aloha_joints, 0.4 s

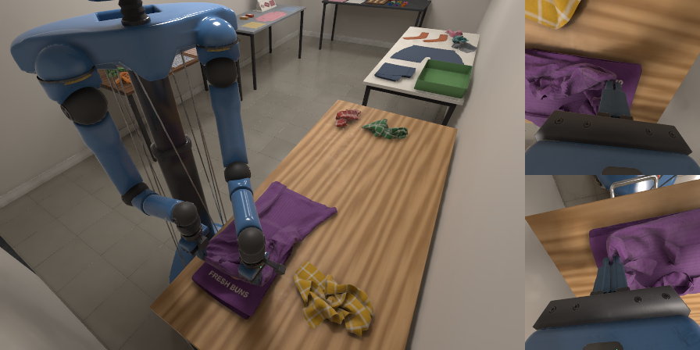R joints -25 -1 115 0 -110 -3, 396 -66 939, 6 3 -100, -47 88 0, 5. L joints -18 28 75 0 -103 -136, 576 57 943, 0 0 -100, 43 -90 0, 2. Torso joints 767. Base. Camera 959 -97 1798, -65 34 -68, 49 87 -4
[-0.314, 0.494, 1.308, -0.002, -1.800, -2.378, 0.02, -0.434, -0.021, 2.006, 0.004, -1.920, -0.052, 0.05, 0.767, 0.000, 0.000, 0.000]

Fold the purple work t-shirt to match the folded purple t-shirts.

[-0.313, 0.491, 1.314, -0.001, -1.802, -2.379, 0.00, -0.439, -0.021, 2.007, 0.002, -1.922, -0.049, 0.07, 0.767, 0.001, -0.001, -0.001]
